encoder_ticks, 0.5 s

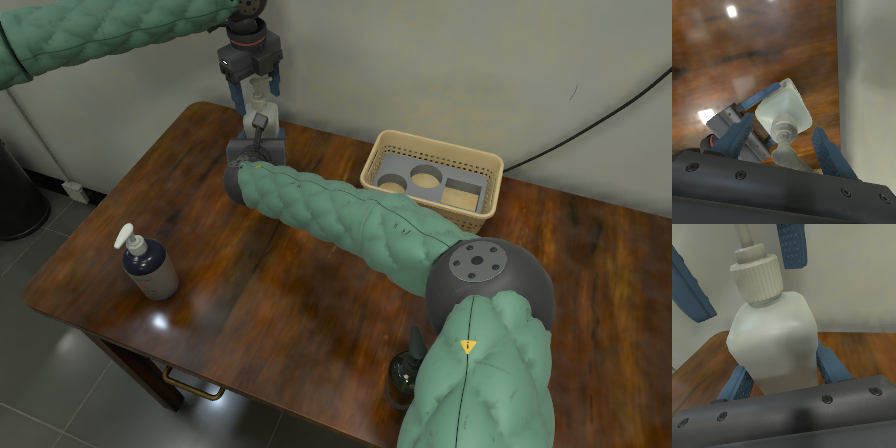R joints 86 -14 -116 68 5 -43 -73, 848 495 69, 76 57 -31, 60 -80 0, 67. L joints 84 59 -83 87 87 -91 109, 847 494 164, 0 0 -100, 99 -15 0, 76. Torso joints 598. Base. Camera 346 -75 722, 49 36 -79, 60 -80 0
3026,1885,733,2826,2107,1556,1219,67,3006,2721,1102,3040,3033,1007,3293,76,598,0,0,2048

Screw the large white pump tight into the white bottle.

3025,1885,732,2825,2105,1557,1220,62,3001,2721,1108,3041,3030,1009,3839,76,599,0,0,2048
